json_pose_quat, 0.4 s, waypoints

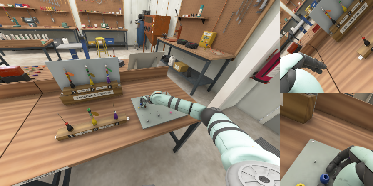R 631 -241 -2, 7 42 -91, 98 -17 0, 14, tips 14 21 91, 14 58 91, 6 36 62. L 308 401 318, 0 0 -100, -100 0 0, 81, tips 13 10 103, 18 -89 104, 3 -90 105. Base. Head -20 32. Camera 153 -30 549, 71 -29 -63, -34 -94 5
{"right": {"position": [0.631, -0.241, -0.002], "rotation": [0.141, -0.748, -0.627, -0.164], "gripper": 0.014, "thumb": [0.014, 0.021, 0.091], "index": [0.014, 0.058, 0.091], "middle": [0.006, 0.036, 0.062]}, "left": {"position": [0.308, 0.401, 0.318], "rotation": [0.001, 0.707, -0.708, 0.000], "gripper": 0.081, "thumb": [0.013, 0.010, 0.103], "index": [0.018, -0.089, 0.104], "middle": [0.003, -0.090, 0.105]}, "base": [0.000, 0.000, 0.000], "head": [-0.352, 0.551]}

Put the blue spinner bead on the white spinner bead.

{"right": {"position": [0.631, -0.240, -0.002], "gripper": 0.008, "thumb": [0.014, 0.025, 0.091], "index": [0.014, 0.053, 0.091], "middle": [0.006, 0.036, 0.061]}}
